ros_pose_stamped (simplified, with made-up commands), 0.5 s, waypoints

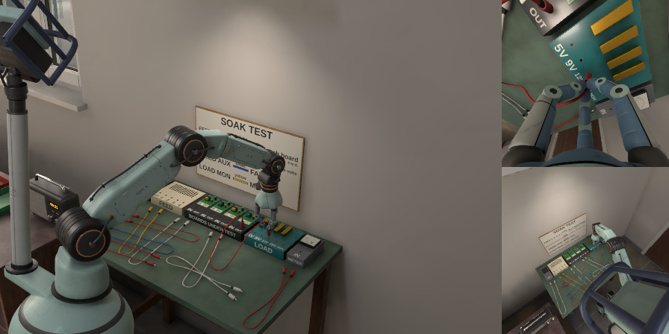R 589 -204 99, 1 0 -100, 50 -87 0, 0, tips 0 -7 146, 10 5 147, -6 3 146. Base. Camera -765 -1051 1131, 74 51 -45, 58 -82 3
pose: {position: {x: 0.5893, y: -0.2036, z: 0.0991}, orientation: {x: 0.966, y: 0.259, z: 0.002, w: 0.001}}
gripper: {position: 0.0002}
thumb: {thumb_x: 0.0000, thumb_y: -0.0066, thumb_z: 0.1463}
index: {index_x: 0.0095, index_y: 0.0053, index_z: 0.1471}
middle: {middle_x: -0.0063, middle_y: 0.0029, middle_z: 0.1462}
base: {forward: 0.0000, left: 0.0000, turn_left: 0.000}

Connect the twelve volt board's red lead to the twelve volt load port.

pose: {position: {x: 0.5883, y: -0.2057, z: 0.0911}, orientation: {x: 0.966, y: 0.259, z: 0.003, w: 0.001}}
thumb: {thumb_x: 0.0000, thumb_y: 0.0000, thumb_z: 0.1431}
index: {index_x: -0.0033, index_y: -0.0049, index_z: 0.1379}
middle: {middle_x: 0.0050, middle_y: 0.0033, middle_z: 0.1411}
base: {forward: -0.0002, left: 0.0000, turn_left: 0.000}
